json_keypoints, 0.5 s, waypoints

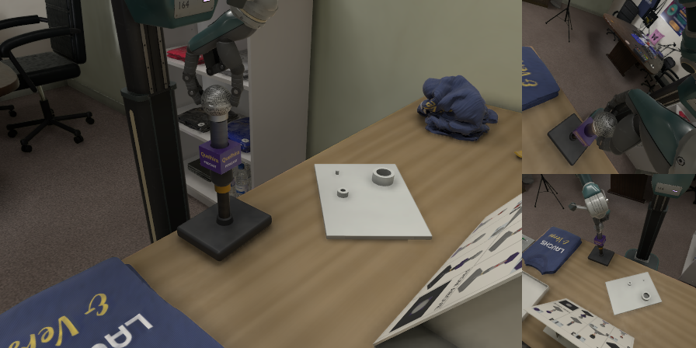R 426 -268 280, 0 -1 -100, -96 -28 0, 44, tips 14 14 124, 24 73 125, 6 73 125, -9 41 57, -21 41 52. Camera 884 -742 519, -53 68 -51, 80 60 -1
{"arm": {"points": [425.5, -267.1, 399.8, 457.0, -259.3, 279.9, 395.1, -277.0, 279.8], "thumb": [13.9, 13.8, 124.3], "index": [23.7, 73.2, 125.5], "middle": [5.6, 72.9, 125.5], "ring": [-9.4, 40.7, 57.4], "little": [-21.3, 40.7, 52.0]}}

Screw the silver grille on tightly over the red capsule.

{"arm": {"points": [427.5, -266.0, 397.9, 444.3, -285.2, 278.1, 411.7, -248.2, 277.7], "thumb": [17.3, 27.2, 122.4], "index": [22.7, 63.6, 123.6], "middle": [5.7, 64.4, 123.4], "ring": [-10.4, 41.5, 56.6], "little": [-20.9, 40.8, 52.0]}}
